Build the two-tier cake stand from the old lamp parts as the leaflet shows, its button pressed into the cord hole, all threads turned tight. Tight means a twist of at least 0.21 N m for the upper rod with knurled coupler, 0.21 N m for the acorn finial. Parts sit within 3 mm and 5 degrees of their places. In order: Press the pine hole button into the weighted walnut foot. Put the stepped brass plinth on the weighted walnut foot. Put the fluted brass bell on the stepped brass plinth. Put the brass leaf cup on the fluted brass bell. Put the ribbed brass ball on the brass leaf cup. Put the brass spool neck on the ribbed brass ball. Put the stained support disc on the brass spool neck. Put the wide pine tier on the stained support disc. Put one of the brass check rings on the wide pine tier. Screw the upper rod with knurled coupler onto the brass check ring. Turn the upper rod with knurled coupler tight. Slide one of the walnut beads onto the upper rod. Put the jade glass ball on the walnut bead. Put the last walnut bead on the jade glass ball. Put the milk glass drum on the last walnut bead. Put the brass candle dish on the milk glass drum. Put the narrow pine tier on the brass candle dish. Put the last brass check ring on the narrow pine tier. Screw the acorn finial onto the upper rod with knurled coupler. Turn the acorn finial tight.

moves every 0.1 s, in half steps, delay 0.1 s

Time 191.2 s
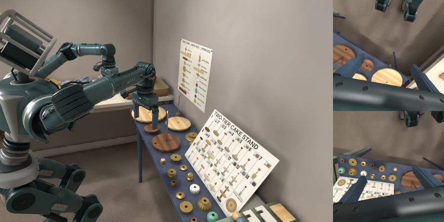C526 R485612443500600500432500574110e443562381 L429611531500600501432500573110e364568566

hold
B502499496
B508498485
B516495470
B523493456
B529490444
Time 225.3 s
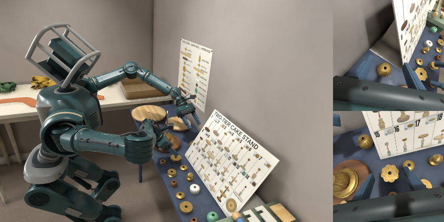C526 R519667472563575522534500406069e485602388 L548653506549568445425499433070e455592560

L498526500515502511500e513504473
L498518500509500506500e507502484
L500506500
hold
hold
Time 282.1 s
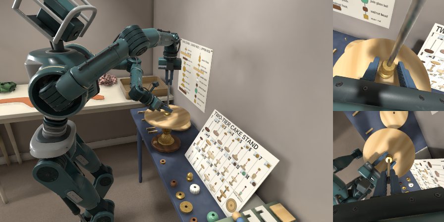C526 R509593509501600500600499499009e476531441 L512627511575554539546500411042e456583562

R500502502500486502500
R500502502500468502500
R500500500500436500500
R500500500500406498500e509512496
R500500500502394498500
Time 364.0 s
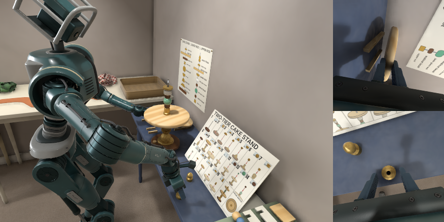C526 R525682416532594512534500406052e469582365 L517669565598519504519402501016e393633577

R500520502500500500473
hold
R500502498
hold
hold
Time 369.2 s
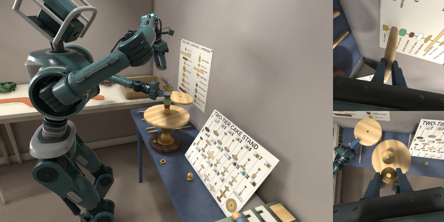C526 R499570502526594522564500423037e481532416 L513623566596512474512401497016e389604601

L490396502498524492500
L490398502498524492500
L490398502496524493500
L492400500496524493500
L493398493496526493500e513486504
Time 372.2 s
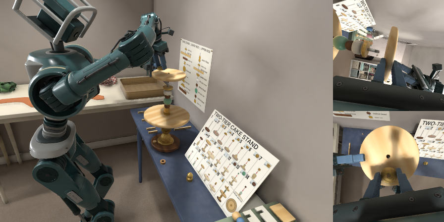C526 R499570502526594522564500423037e481532416 L501580524557500418500400500016e404596602

L499524506
L500522502
L500522500
L500522500
L500522500
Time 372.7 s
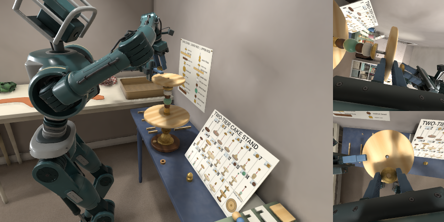C526 R499570502526594522564500423037e481532416 L500586525557500418500400500016e402600601

L500524498
L500522498
L500520500
L500518500
hold
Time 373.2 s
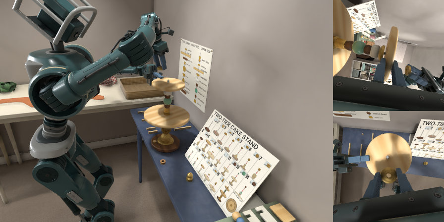C526 R499570502526594522564500423037e481532416 L500593525557500418500400500016e401603600

hold
hold
R512514510 L500500500500500500518
R524530520
R532542526e509516523
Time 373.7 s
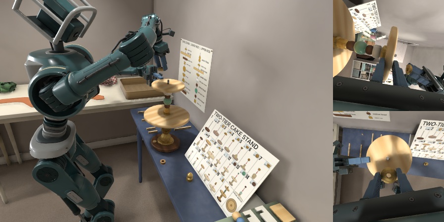C526 R502573504526594521564500423037e482534418 L500593524557500418500400499028e401603600

R534544528 L498500502
R529540525 L487500517
R522536518 L475500536
R513528512 L460500557
R503520505 L452500567
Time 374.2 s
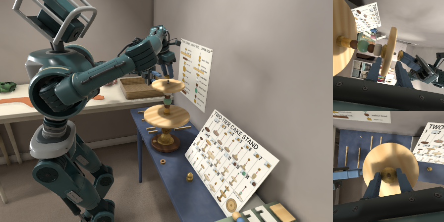C526 R509583510526594522564500423037e484539423 L495593532557500418500400499034e393601602

R500518500 L452500567
R500520498 L459500559498500498500
R500520500 L472500542
R500520500 L483500526
R500518500 L492498512
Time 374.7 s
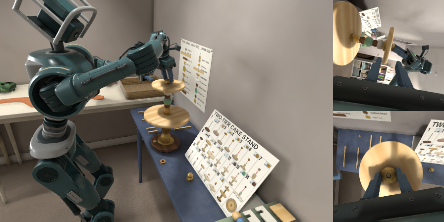C526 R509589510526594522564500423037e485542423 L486593546557500418500400500034e381594604

R502516500 L499500504
R500510500
hold
L500500500
hold
R500504500500500500515
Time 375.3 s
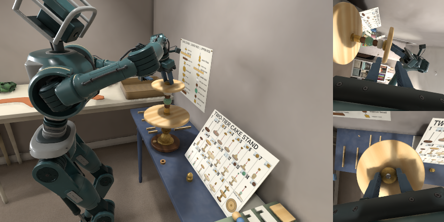C526 R509591510526594522564500423037e486543423 L486593546557500418499400500034e380594604

hold
hold
hold
R497498496
R485488485e495484483
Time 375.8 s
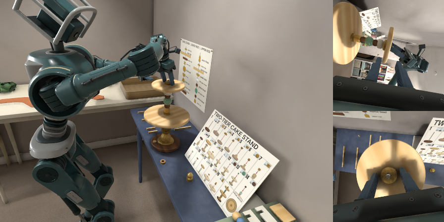C526 R509591510527594522564500423052e486543422 L486593546557500418500400500034e380594604

R471476467500502500492
R460472445498504502500
R460476424497506505500
R470484410495510507500
R479498406493512507500e485496424
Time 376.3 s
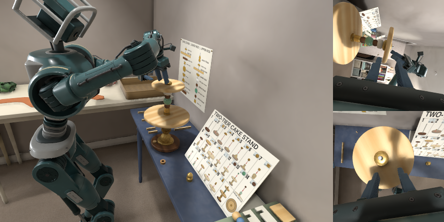C526 R500585496526595520561500421044e483539407 L486593546557500418499400500034e380594604

R494524411493512507500e488508429
R511548420494514509500e496524438
R524568436494514509500e503536453
R533578451493512507500e506540468
R536582456495512507500e505538475
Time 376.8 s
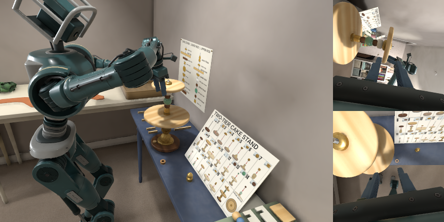C526 R502596475520597512551500414044e482545392 L486593546557500418500400500034e380594604

R536580458495512507500
R538582456495512507500
R536582456497512507500
R536582456497512507500
R536582456497512507500e504538489
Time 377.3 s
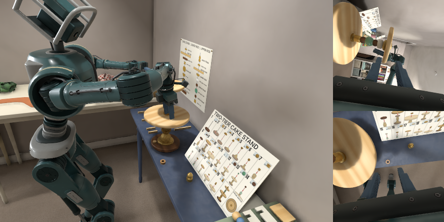C526 R512619463514599507541500409044e483557386 L486593546557500418500400500034e380594604

R536580458497510507500e502532491
R536582456497512507500
R538582456498512509500
R538582456498512509500
R536580458497512507500
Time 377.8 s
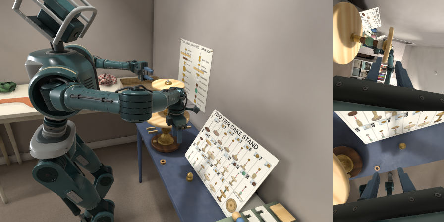C526 R522642450507600503531500405044e484568385 L486593546557500418500400500034e380594604

R535580458497510507500e506534509
R533574461497510507500
R530564465499510504500
R522548475498506502500
R513528485498504502500
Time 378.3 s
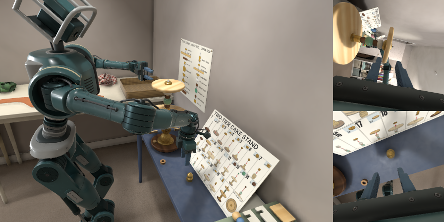C526 R530662440501600500521500402044e485577387 L486593546557500418500400500034e380594604

R507512495
hold
R500500500
hold
R502504500
R513522504
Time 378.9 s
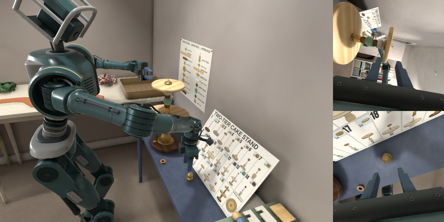C526 R532664439500600500520500402044e486578388 L486593546557500418500400500034e380594604

R522544506
R524562505
R519568504
R511562502e502532528
R504550501e500524520
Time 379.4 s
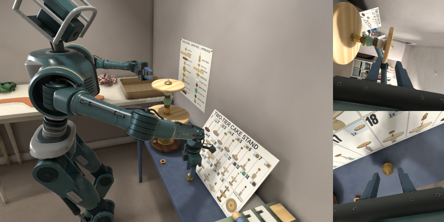C526 R537678440499600500520500402044e487588397 L486593546557500418500400500034e380594604

R500532500e498516511
R500520500500500498473
R500510500
hold
hold
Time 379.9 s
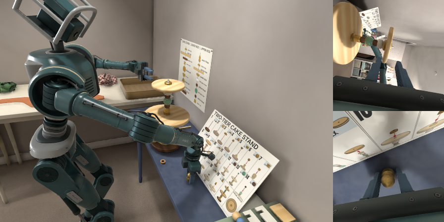C526 R537685440500600500520500402030e487591399 L486593546557500418499400500034e380594604

hold
hold
hold
R500472502
R499442504500498500500
R493416516502492500500
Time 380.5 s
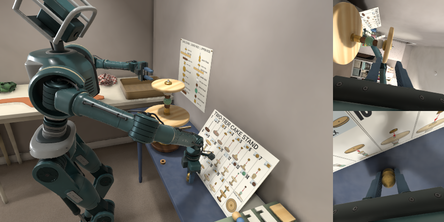C526 R537681440501600500520500402029e487587396 L486593546557500418500400500034e380594604

R485404526500488502500e502442481
R482398530500486502500e504438489
R482398532500484502500
R482400532500484500500
R482398532500484500500
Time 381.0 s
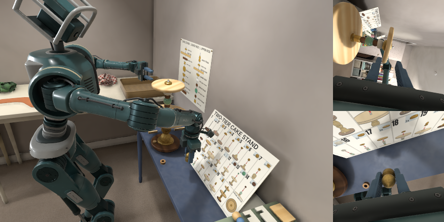C526 R533655447501600500532500405029e487572392 L486593546557500418500400500034e380594604

R480398533500486502500
R480398535500486502500e500450510
R482402534500484500500e498450513
R482400532498484500500e496452513
R482400530498484500500e497456517
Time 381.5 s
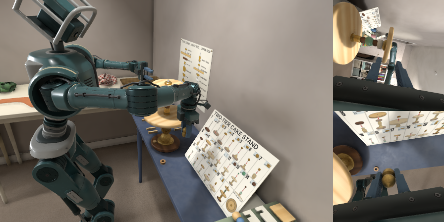C526 R528627456501600500545500411029e487559394 L486593546557500418500400500034e380594604

R482398534500484500500e496456519
R481400536500484502500e494456522
R479402537500484502500e496456529
R475408546500484500500
R470416555500482500500
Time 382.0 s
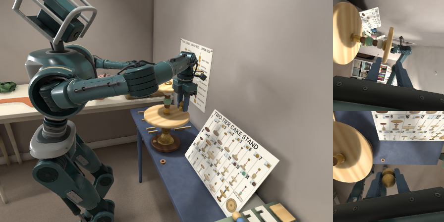C526 R523600466500600500558500419029e486548401 L486593546557500418499400500034e380594604

R464428566500482500500
R458440576500482500500e496468562
R453456583500482500500e493470567
R452470587500482500500e494480573
R454486585500484500500e493488569
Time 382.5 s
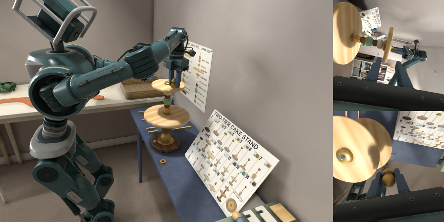C526 R512583486500600500571500430029e485540419 L486593546557500418500400500034e380594604

R456496578502488500500e492492563
R467500560502492500500
R479502537502494500500
R491502516
hold
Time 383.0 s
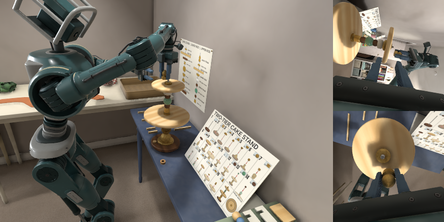C526 R503582502500600500578500437029e483539430 L486593546557500418500400500034e380594604

hold
R513500516
R525500534
R526506536498500500500
R522510526
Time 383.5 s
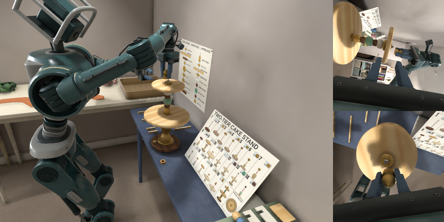C526 R506583507500600500578500437029e483541437 L486593546557500418500400500034e380594604

R513512514
R503516505
R500518502
R500516500
R500510500
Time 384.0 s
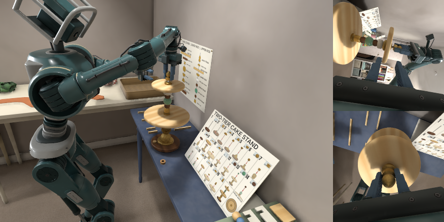C526 R508587510500600500578500437029e483544439 L486593546557500418500400500034e380594604

hold
hold
R502502500500514500500e498492498
R502502500500534500500
R502502500500566502500
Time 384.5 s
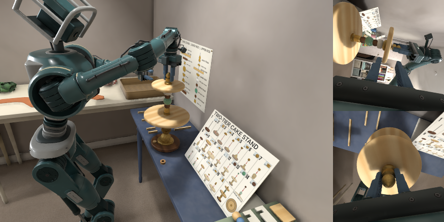C526 R508587510500600500573500431029e483542439 L485593546557500418499400500034e380594604

R502502502500594502500e494490501
R502502502500606502500
R502502502500608502500
R502502502500608502500e494486501
R500502502500606502500
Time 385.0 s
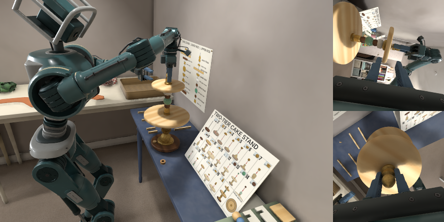C526 R508587509500600500492500400029e481540439 L485593546557500418500400500034e380594604

R501502504498606502500e491484504
R503502504498608502500
R503502504498610502500e489486506
R503502504500608502500
R503502504500606500500
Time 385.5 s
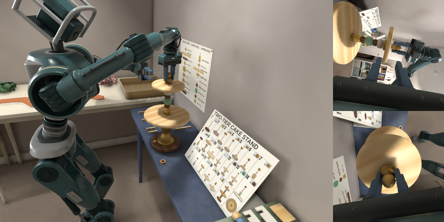C526 R508587509500600500411500454029e479536440 L485593546557500418499400500034e380594604

R503502504498608502500e487484507
R503502504498608502500
R503502504498608502500e487484507
R502502502500608502500
R500502502500608502500
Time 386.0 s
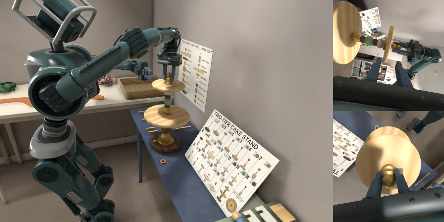C526 R508587509500600500414500551029e476531441 L485593546557500418499400500034e380594604

R502502502500608502500
R503502504500608502500e500502502
R505502503500608502500
R504502501500608502500e502504500
R504502501500608500500
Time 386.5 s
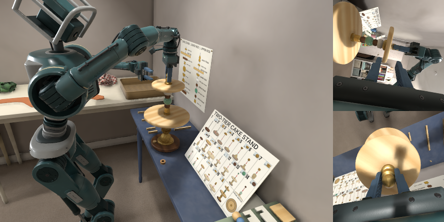C526 R508588509500600500498500600029e475531442 L485593546557500418499400500034e380594604

R504502501500608500500e502502498
R504502501500608500500
R504502501498608502500e502502500
R504502501498608502500
R504502499498604502500
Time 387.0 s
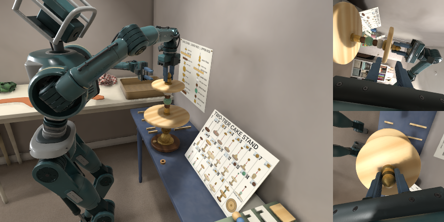C526 R508588509500600500584500555029e475530442 L485593546557500418499400500034e380594604

R504502499498586500500
R502502500500562500500
R502502500500534500500
hold
hold
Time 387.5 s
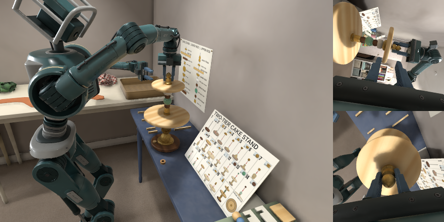C526 R508588509500600500600500499029e474529442 L485593546557500418499400500034e380594604

R502502500500484500510
R504502499500464500500
R502500500500434500500
R500498500500408500500e510512498
R500500500502396498500
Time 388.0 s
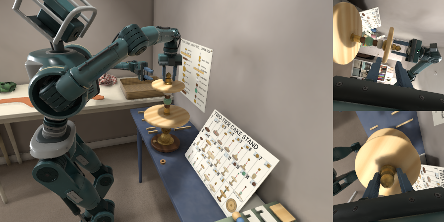C526 R509588509500600500593500536039e476531441 L486593546557500418500400500034e380594604

R500500500502392498500
R500500500500392498500e510516498
R500500500500392498500
R500500500502392500500e510514498
R500500500502394500500
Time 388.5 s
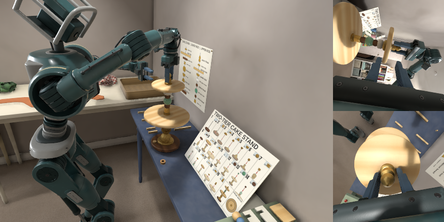C526 R508588509500600500519500598039e479536440 L486593546557500418500400500034e380594604

R500500500500394498500
R500500500500392498500e508514500
R500500500502390500500
R500500500502392498500e508512498
R500502500500392498500
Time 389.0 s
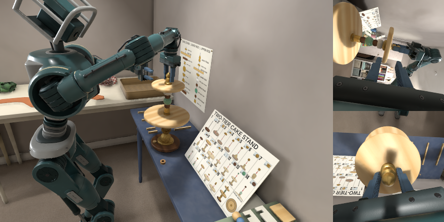C526 R508588509500600500426499568039e481540439 L486593546557500418499400500034e380594604

R500500500500392498500e504512501
R500500500502392500500
R500500500502394500500e506510499
R500500500502394498500
R500500500502392498500
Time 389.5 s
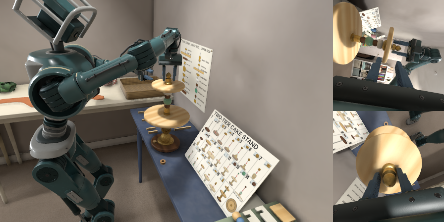C526 R509588509500600500404500473039e483543439 L486593546557500418499400500034e380594604

R500500500500392498500e502510502
R500500500500392498500
R500500500502390498500
R500500500502392500500e504508499
R500500500500392498500
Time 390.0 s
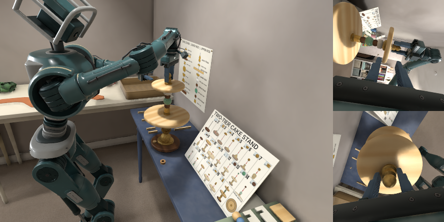C526 R508588509500600500473500404039e484546439 L486593546557500418500400500034e380594604

R500500500502392498500
R500502500502392500500e502506500
R502500500502396498500
R500500500500414498500
R500500500500442500477
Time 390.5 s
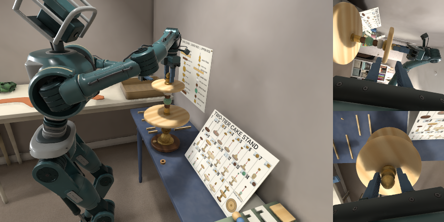C526 R509588509500600500566500425039e485548439 L486593546557500418500400500034e380594604

R500500500500482500500
R500500500500522500500
R502500498500566500500e499492496
R502500498500596502500
R502500500498608502500e496488499
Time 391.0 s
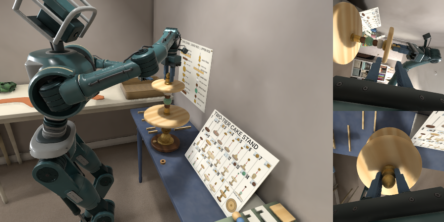C526 R508588510500600500553500415029e485548439 L485593546557500418499400500034e380594604

R502500500498610502500
R500500500498608500500
R500500500498608500500e494486499
R500500502500610502500
R500500502498610502500
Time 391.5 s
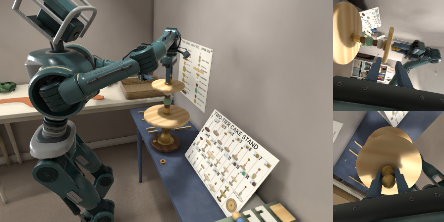C526 R508588509500600500455500411029e484545439 L486593546557500418500400500034e380594604

R500500502498610502500e495488503
R501500504498608502500
R501500504498610502500
R501502504498610502500e492486502
R501502504500608502500
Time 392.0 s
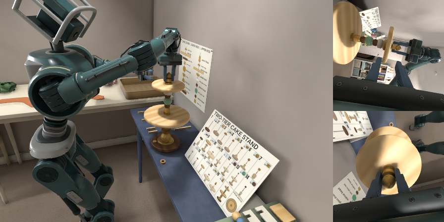C526 R508588509500600500400500493029e482542439 L485593546557500418499400500034e380594604

R503502504500610502500
R503502504500610502500e493488504
R503502504498610502500
R503502504500608502500e493486504
R505502503500610502500
